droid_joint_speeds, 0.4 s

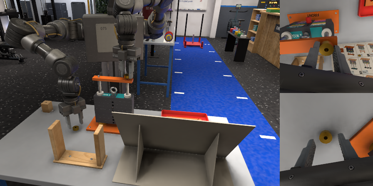R joints 100 28 -126 102 -58 3 -49, 513 -240 37, 0 0 -100, -52 86 0, 49. L joints 126 -5 -120 79 -64 41 135, 546 9 282, 0 0 -100, 63 78 0, 29. Torso joints 774. Base. Camera 1349 -108 591, -88 19 -44, 21 98 1

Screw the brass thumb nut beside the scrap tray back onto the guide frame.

[-0.11, -0.01, 0.03, -0.06, 0.01, -0.07, -0.04, 0.55, 0.17, -0.07, -0.34, 0.12, 0.52, 0.15, -1.96, 0.83, 0.003, 0.000, 0.000, 0.000]
